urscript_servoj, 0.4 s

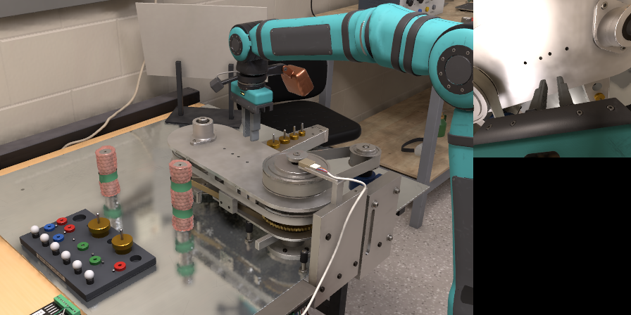R joints 68 8 96 0 76 94, 307 -624 195, 0 0 -100, 30 -96 0, 20. Base. Camera 638 534 730, -22 -87 -45, -97 25 0
servoj([1.1951, 0.1319, 1.6719, -0.0013, 1.3328, 1.6463])
rq_move(208)
set_base([0.000, 0.000, 0.0000])

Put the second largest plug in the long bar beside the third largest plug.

servoj([1.0137, 0.1143, 1.6934, 0.0051, 1.3288, 1.8838])
set_base([0.000, 0.000, 0.0003])
